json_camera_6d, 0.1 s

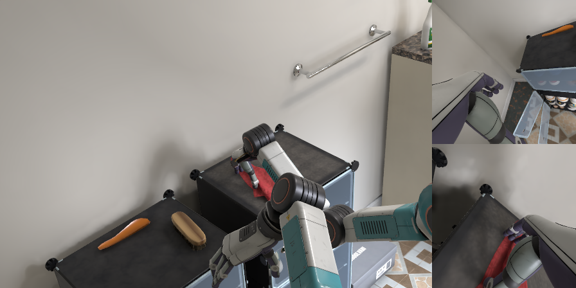R 94 103 1765, 20 80 56, -48 -42 77, 84, tips 16 -2 122, 21 96 121, 4 97 123, -13 97 120, -28 96 101. L 58 251 1106, 10 84 54, 99 -6 -11, 93, tips 15 10 122, 21 -103 119, 4 -105 123, -13 -106 119, -28 -102 98. Camera 1057, -10 -84 -54
{"right": {"position": [0.094, 0.103, 1.765], "rotation": [-0.855, 0.421, -0.302, -0.480, -0.422, 0.770], "gripper": 0.084, "thumb": [0.016, -0.002, 0.122], "index": [0.021, 0.096, 0.121], "middle": [0.004, 0.097, 0.123], "ring": [-0.013, 0.097, 0.120], "little": [-0.028, 0.096, 0.101]}, "left": {"position": [0.058, 0.251, 1.106], "rotation": [0.060, -0.544, 0.837, 0.993, -0.056, -0.107], "gripper": 0.093, "thumb": [0.015, 0.010, 0.122], "index": [0.021, -0.103, 0.119], "middle": [0.004, -0.105, 0.123], "ring": [-0.013, -0.106, 0.119], "little": [-0.028, -0.102, 0.098]}}

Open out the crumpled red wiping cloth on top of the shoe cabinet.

{"right": {"position": [0.113, 0.097, 1.775], "rotation": [-0.769, 0.485, -0.416, -0.610, -0.364, 0.704], "gripper": 0.084, "thumb": [0.015, -0.002, 0.122], "index": [0.021, 0.096, 0.121], "middle": [0.004, 0.097, 0.123], "ring": [-0.013, 0.097, 0.120], "little": [-0.028, 0.097, 0.101]}, "left": {"position": [0.058, 0.250, 1.106], "rotation": [0.060, -0.544, 0.837, 0.993, -0.055, -0.107], "gripper": 0.093, "thumb": [0.015, 0.010, 0.122], "index": [0.021, -0.103, 0.119], "middle": [0.004, -0.105, 0.123], "ring": [-0.013, -0.106, 0.119], "little": [-0.028, -0.102, 0.098]}}
